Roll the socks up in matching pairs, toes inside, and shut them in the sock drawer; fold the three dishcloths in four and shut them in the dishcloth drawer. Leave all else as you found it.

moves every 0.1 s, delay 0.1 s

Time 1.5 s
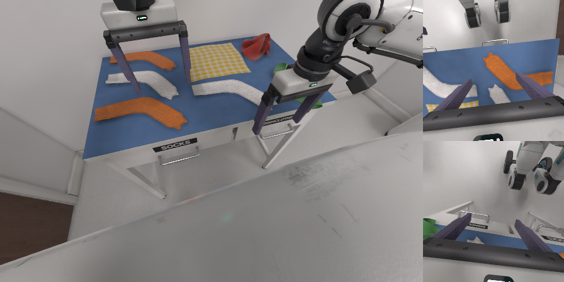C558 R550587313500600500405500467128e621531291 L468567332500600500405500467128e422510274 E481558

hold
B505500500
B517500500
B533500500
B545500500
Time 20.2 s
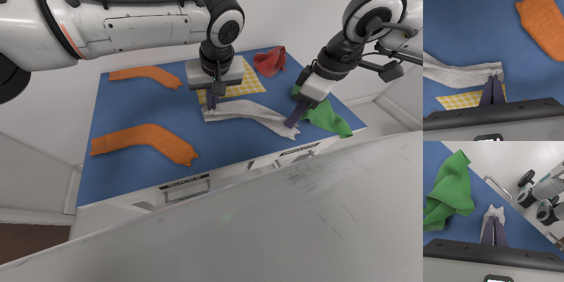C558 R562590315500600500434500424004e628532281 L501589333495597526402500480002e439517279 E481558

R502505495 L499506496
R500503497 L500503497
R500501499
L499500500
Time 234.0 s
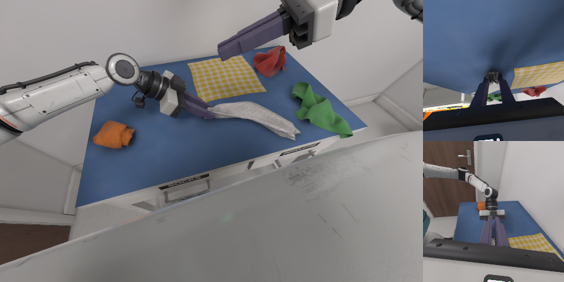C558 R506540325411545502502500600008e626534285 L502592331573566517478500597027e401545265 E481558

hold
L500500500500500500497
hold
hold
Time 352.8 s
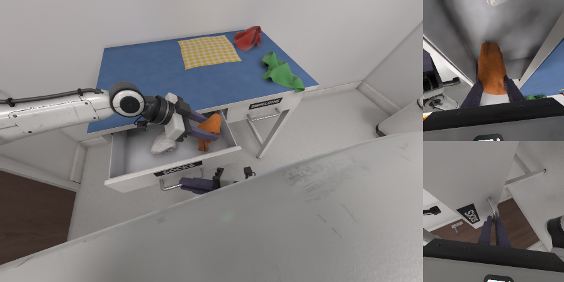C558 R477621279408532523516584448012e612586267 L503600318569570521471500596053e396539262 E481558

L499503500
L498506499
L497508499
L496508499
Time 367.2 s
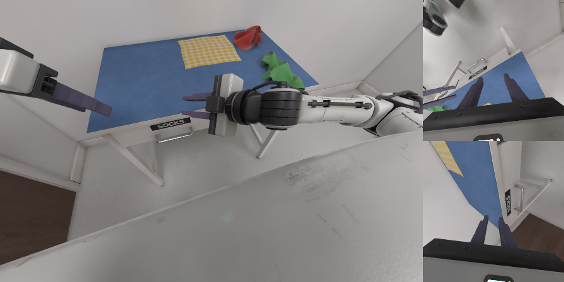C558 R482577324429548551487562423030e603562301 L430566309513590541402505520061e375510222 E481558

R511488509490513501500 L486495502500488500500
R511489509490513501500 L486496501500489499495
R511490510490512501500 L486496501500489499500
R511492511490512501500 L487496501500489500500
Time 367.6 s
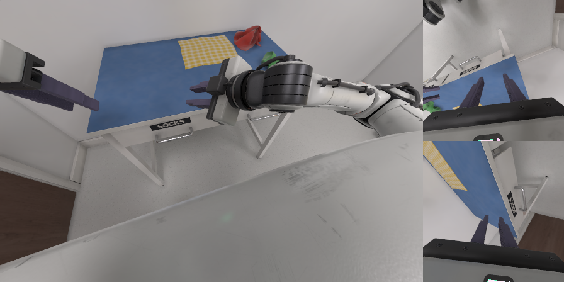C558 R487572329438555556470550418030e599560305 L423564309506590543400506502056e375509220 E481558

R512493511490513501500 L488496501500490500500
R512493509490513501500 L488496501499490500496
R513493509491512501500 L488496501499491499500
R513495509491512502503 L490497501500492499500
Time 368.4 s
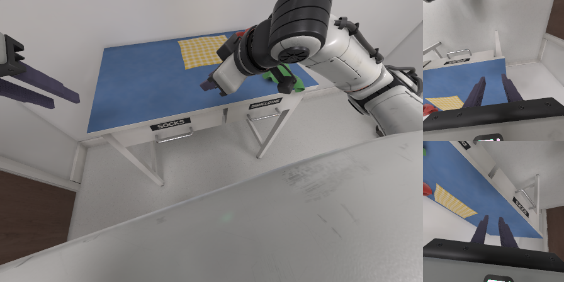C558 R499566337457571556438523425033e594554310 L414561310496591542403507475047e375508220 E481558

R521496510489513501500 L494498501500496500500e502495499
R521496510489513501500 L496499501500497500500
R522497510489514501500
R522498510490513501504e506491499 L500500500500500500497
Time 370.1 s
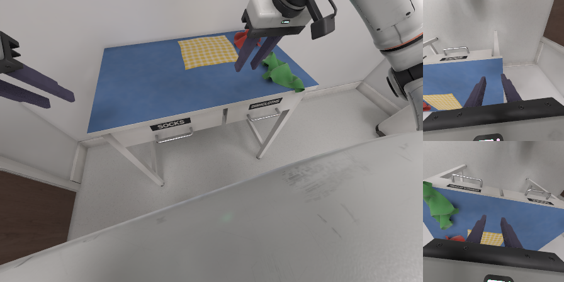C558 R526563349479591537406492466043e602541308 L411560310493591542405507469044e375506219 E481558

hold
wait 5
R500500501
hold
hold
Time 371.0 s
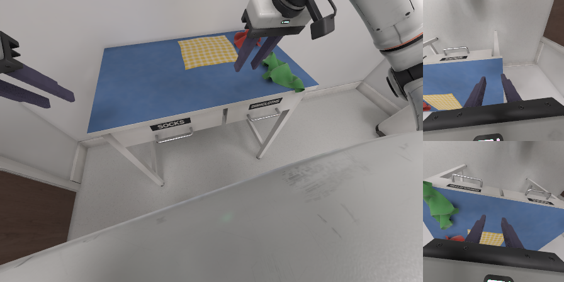C558 R526563350479591537406492466046e602541308 L411560310493591542405507469044e375506219 E481558

hold
B501500497
B501500488
B500500475
R501500500 L501500500 B500500462
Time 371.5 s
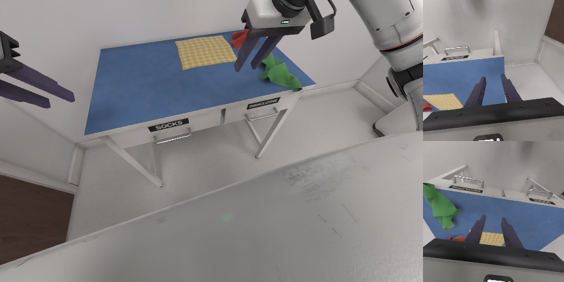C558 R526563350479591537406492466046e601541309 L412560310494591542405507469044e375506218 E481558

B500500451
R501500500 B500500442
L501500501 B500500434
R501500499 B500500430
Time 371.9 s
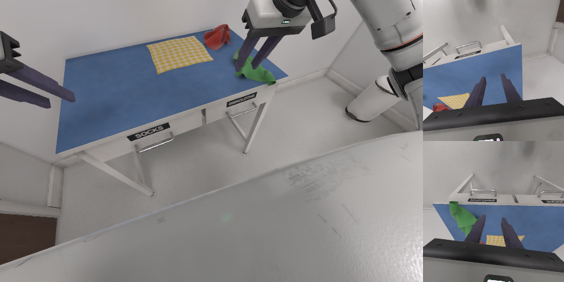C558 R526563350479591537406492466046e600541310 L412560310493591542405507469044e375506216 E481558

B500500428
B500500428
B500500431
B500500436
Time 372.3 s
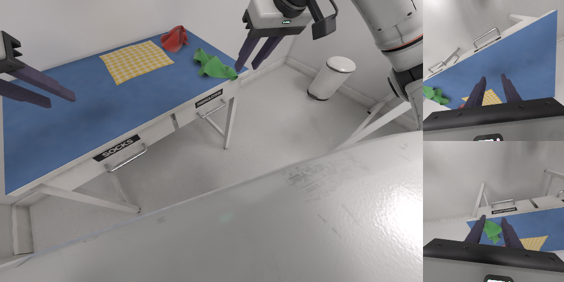C558 R527563349479591537406492466046e600541310 L412560311493591542405507469044e375506216 E481558

B500500443
B500500453
L499500499 B500500465
R499500500 B500500477
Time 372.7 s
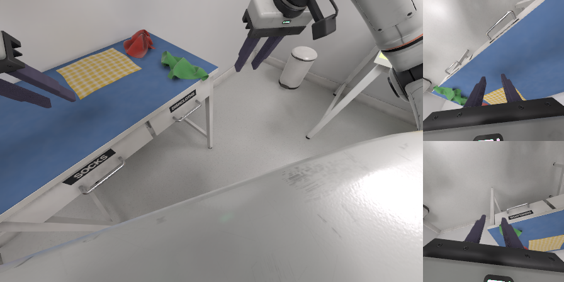C558 R526563349479591537406492466046e603541308 L412560311493591542405507469044e375506220 E481558

B500500489
R498500501 L499500499 B505500498
B515500501
B527500501
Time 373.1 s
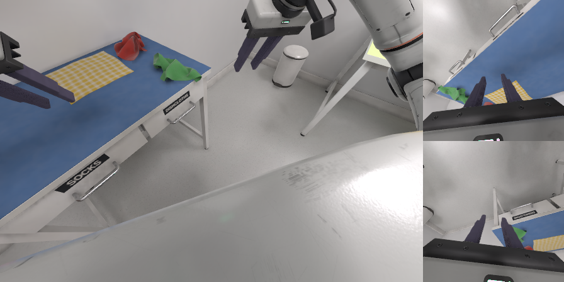C557 R526563350479591537406492466046e603541307 L411560310493590542405507469044e375507219 E481558

B539500500
B549500500
B555500500
B560500500
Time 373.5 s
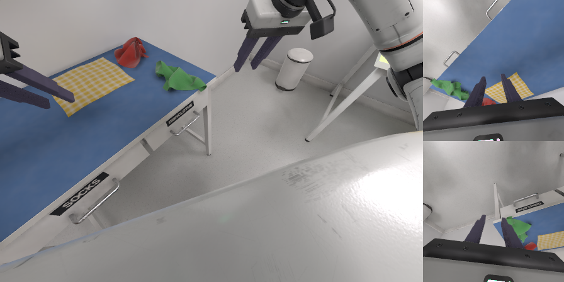C558 R526563350479591537406492466046e603541305 L411560310493590542405507469044e376507216 E481558

B562500500
B561500500
B557500500
B552500500
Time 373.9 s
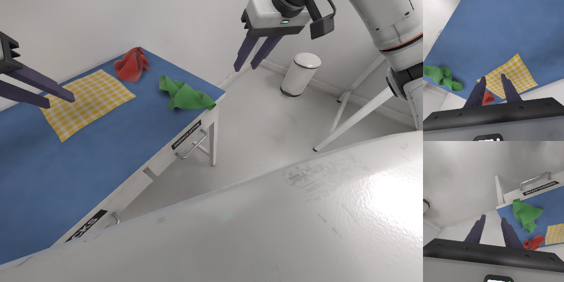C558 R526563350479591537406492466046e602541308 L411561310493591542405507469044e375507219 E481558

B544500500
B534500500
R501499499 B522500500
B510500500
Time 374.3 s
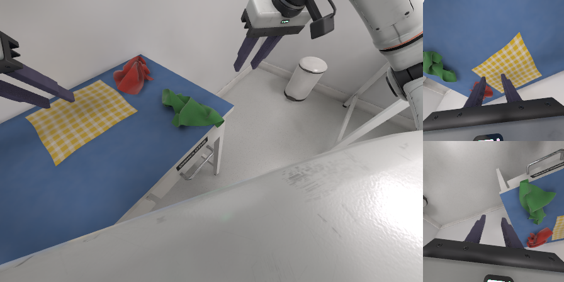C558 R526563350479591536406492466046e603541307 L411561310494591542405507469044e376506218 E481558

B502500505
B499500515
B500500528
R499500500 L499500500 B500500541
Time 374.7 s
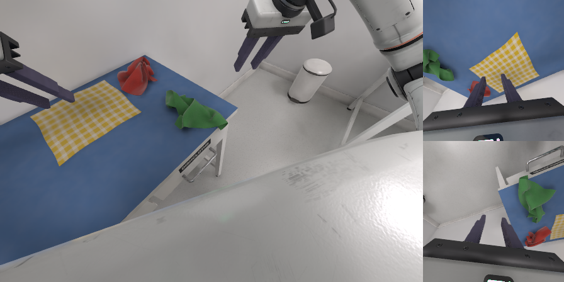C558 R526563350479591537406492466046e603541307 L411560310493591542405507469044e375507221 E481558

R498500500 B501500552
L499500499 B501500560
B500500567
B500500571
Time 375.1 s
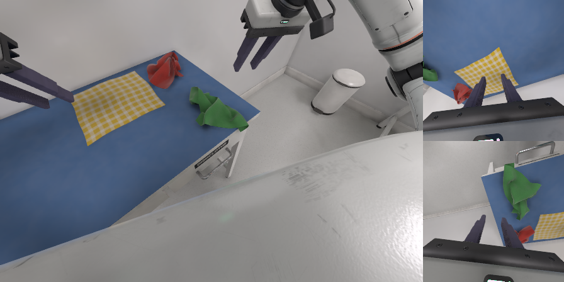C558 R526563350479591537406492466046e604541306 L411560310493591542405507469044e375507222 E481558

B500500572
L500500500 B500500571
R500500500 B500500568
B500500562
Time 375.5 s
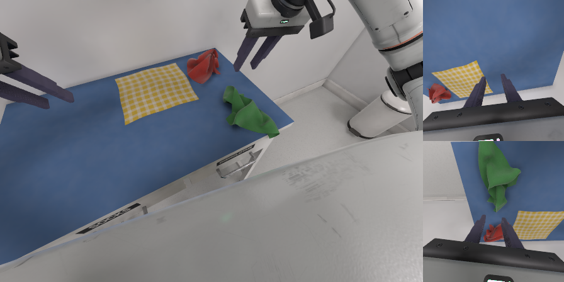C558 R526563350479591537406492466046e604541306 L411560310494590542405508469044e375507222 E481558

B500500553
B500500543
B500500531
R501500500 L501500501 B500500518
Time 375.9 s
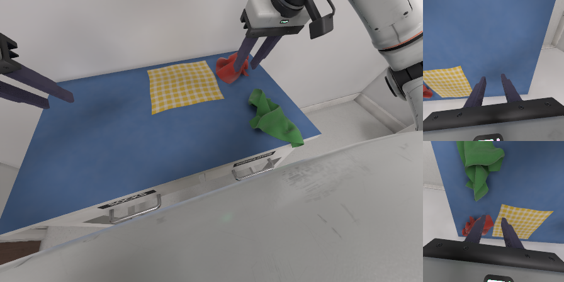C558 R526563350479591537406492466046e602541308 L411560310494590542405508469044e375507219 E481558

hold
R502500500 L501500501
R501500500
hold
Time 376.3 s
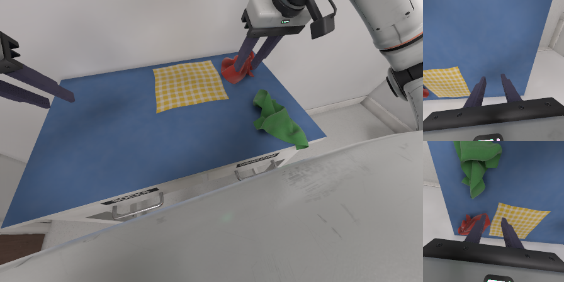C558 R526563350479591537406492466046e602541308 L411560310494591542405507469044e375507219 E481558

hold
R502499500497502501500 L509500500501504500500
R503497500495505502503e501494500 L518501501502508499500
R504496501494506503500 L522502501502510499500
R505497501493506503500e503494499 L525502500503512499500
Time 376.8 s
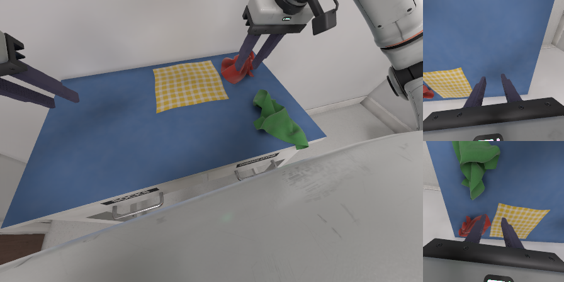C558 R527562350479592534405490470046e602540308 L415561310496590544403508475044e375507220 E481558

R505497501492507503500e501493500 L528501501504513499500
R505496500491508504500 L530501501503514499500
R506495501490509504500e501493500 L532501501503515499500
R507496501490509504503e503491499 L534502501504516498500e501501505
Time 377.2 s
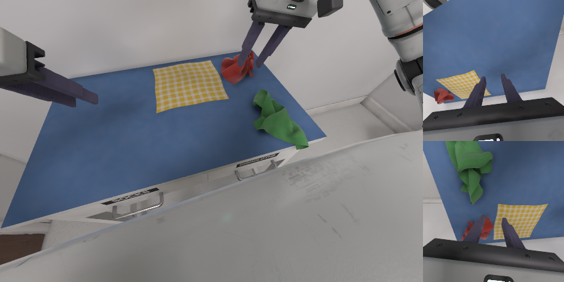C558 R529561350477594525403481482049e603537308 L427561311506588548401510495044e375507221 E481558

R506494501490510505500e502493499 L535502501504516498500
R506494501489510505500e500497500 L536502500504516498500
R507496501489510504500e501495500 L537503501504517498500
R507495500489510504503e503491498 L538502501504518499500e500501507
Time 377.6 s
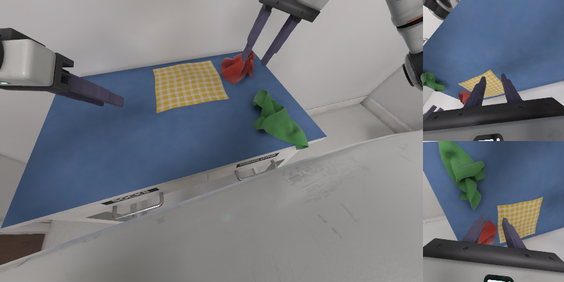C558 R532558350473596512404473500052e603534308 L443562311520585549403512520044e376508225 E481558

R507494501488511505500e502494498 L538502501504517499500e505503516
R507494501488511506500 L538502502504516498500e505505519
R507495501488511506500 L537503502504516498500e506504519
R508495501487511505503 L536503502504516498500e508503519
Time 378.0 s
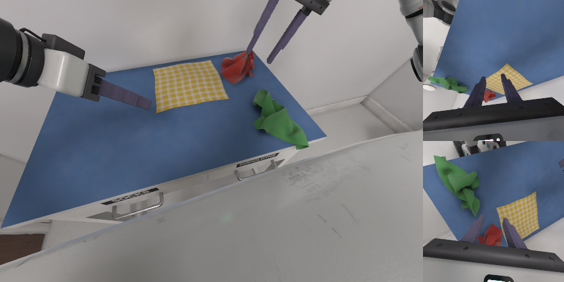C558 R535556351468595501407468519055e604532307 L458563312533582548410511543044e379508232 E481558

R508494501487511505500 L535502502504515499500
R507494501487512505500 L534503502504514499500
R508494501487512505500e502497498 L533503502503513498500
R507494501488511505500 L531504502503511498500
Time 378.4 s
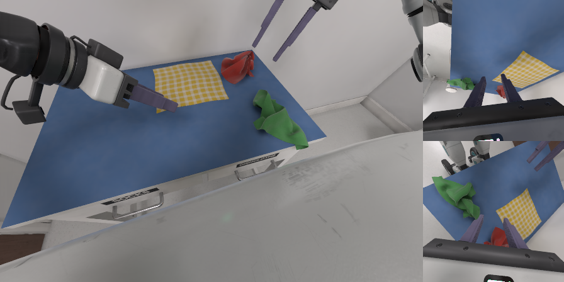C558 R538553351458590487417467544058e604532307 L476565313546578542425509566044e383510242 E481558

R507494501488511505500 L530504502503510499500
R508495501488511505504 L530504503503510499497
R508495501488511505500 L530506503502510499500
R507495500488511505505 L530507503502510499500e515506519
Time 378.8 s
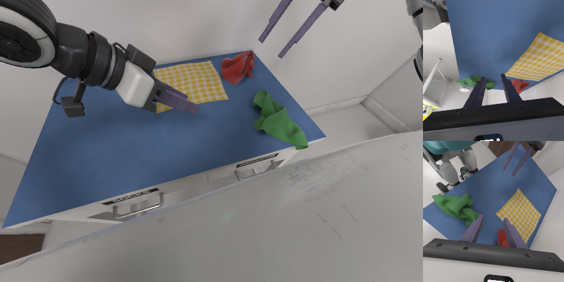C558 R542551352448583479428472564058e605532307 L490567314554575537437507578044e389512251 E481558

R506495500489510505500 L530508503503511499500e517506519
R506495501489510505500 L530510503503510499500
R506495501489510505500 L530510503503509499500
R507495501490509504503 L530510503503509499497
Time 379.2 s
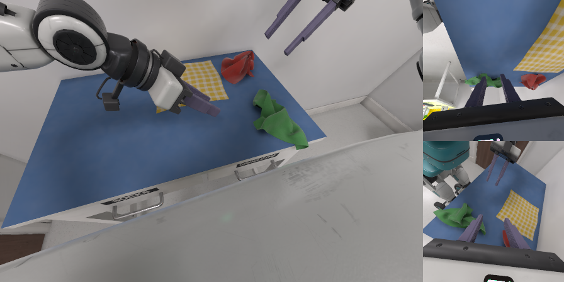C558 R544549352439575474440478577063e606532306 L502570315560574531449505586041e396515260 E481558

R506495501491508504500 L529510504502509499500
R505496500491508504500 L527511504502509499500
R505497501492508503500 L526512503502507499500e520509514
R504496501493507503503 L524511502502506499497
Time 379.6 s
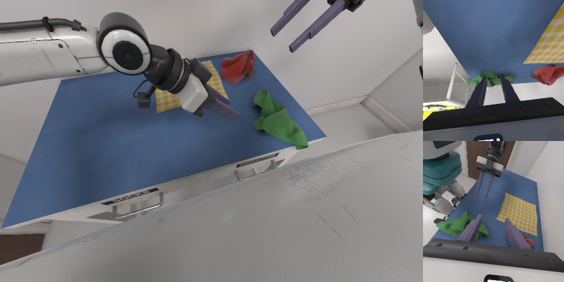C558 R547546352430566472455489588066e608534304 L517575317565572523464502593038e405522268 E481558

R504496500493506503500 L522511503502505500500
R504498500494505503500 L520510504501504500500
R503498500495504502500 L517510503501503499500
R502498501496503501500 L514509503501502499500
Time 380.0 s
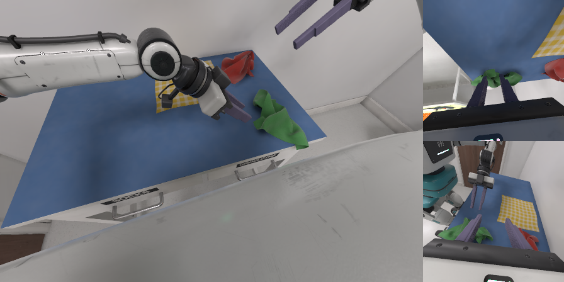C558 R549545352424559473464497593069e610534303 L527580319567571519472501596035e414525274 E481558

R501498500498502501500 L512509503
L511509503
R500500500 L509509502
L508509502
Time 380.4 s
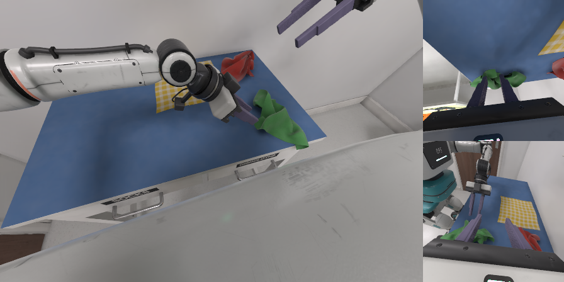C558 R550544352423557473467500594069e611535302 L533584320568571519474500596035e419529276 E481558

L508509503
L508509503
L507508501e509500503
L505506502
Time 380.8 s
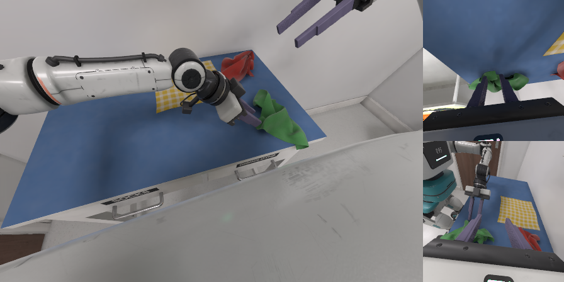C558 R550544353423557473467500594069e611535302 L536588321568571519474500596035e423531277 E481558

L505505501
L504505501
hold
hold
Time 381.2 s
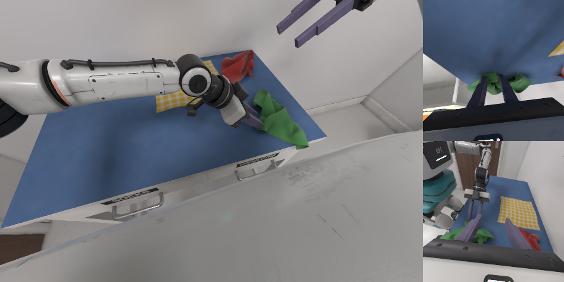C558 R550544353423557473467500594069e611535302 L539591321568571519474500596035e425532278 E481558

hold
L500500500
hold
R501500499 L500500499
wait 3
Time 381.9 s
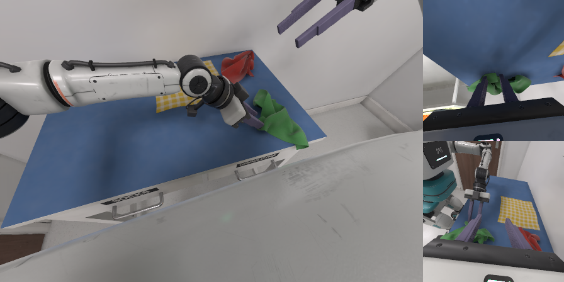C558 R550544352423557473467500594069e611535302 L539591321568571519473500596035e425532278 E481558

L502501501
L503503501
L504504501
L504504501
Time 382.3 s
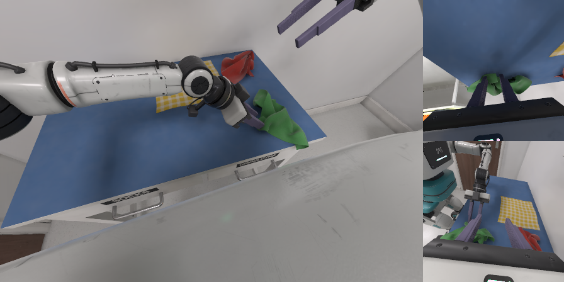C558 R550544352423557473467500594069e611535302 L539591322568571519473500596035e426532278 E481558

L504503501
L503503501
hold
hold
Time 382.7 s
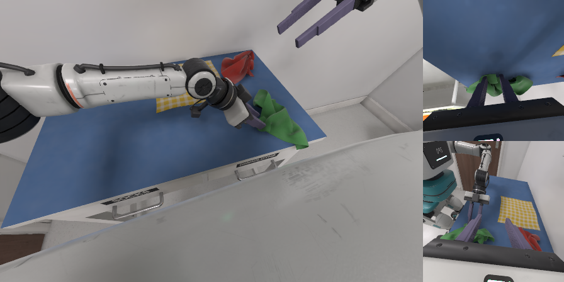C558 R550544352423557473467500594069e611535302 L541593322568570519474500596035e427533279 E481558

hold
L501502500500500500496
hold
L501502500500500500496
L500502500500500501497
hold
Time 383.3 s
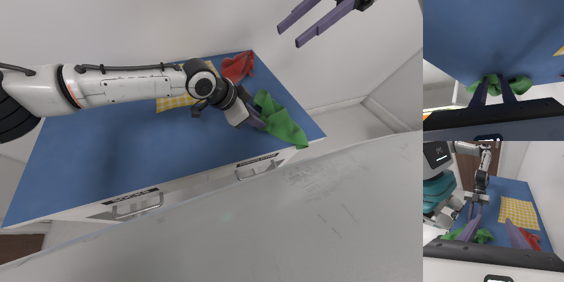C558 R550544352423557473467500594069e611535302 L541593322569570519474500597031e427533279 E481558

L500501500500499500496
hold
L500501501500500500496
hold
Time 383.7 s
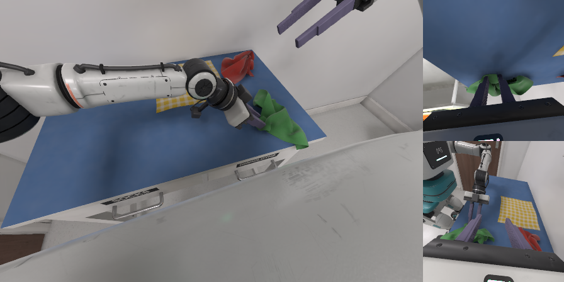C558 R550544352423557473467500594069e611535302 L541593322568570519473500596023e427533279 E481558

L500501500500500500497
hold
hold
L500501501500500501496
